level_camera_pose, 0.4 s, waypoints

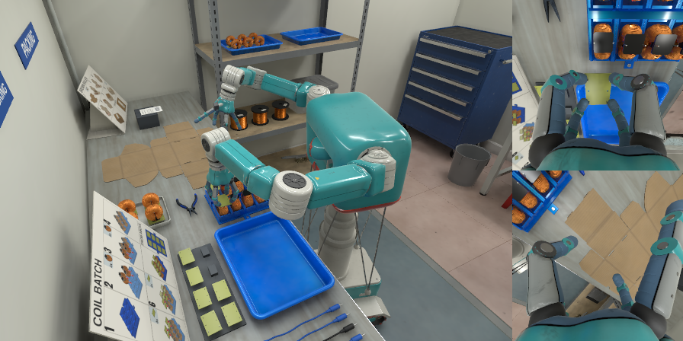R -168 597 1140, -34 93 -15, -41 0 91, 75, tips 0 -44 123, 96 0 108, 0 44 123, -96 0 108. L -126 675 793, 0 100 -1, 34 1 94, 47, tips 0 30 123, 29 0 123, 0 -30 123, -32 0 123. Base. Camera 1604, -1 58 81, 100 2 0
R458649535466593485459500591075t500500500i500500500m500500500r500500500 L468669448500600499534501594047t500500500i500500500m500500500r500500500 B500500500

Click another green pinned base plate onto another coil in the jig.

R458649535466593485459500591076r500500499 L469669453500600499534500594025t500492497i487500496m500513496r514500495
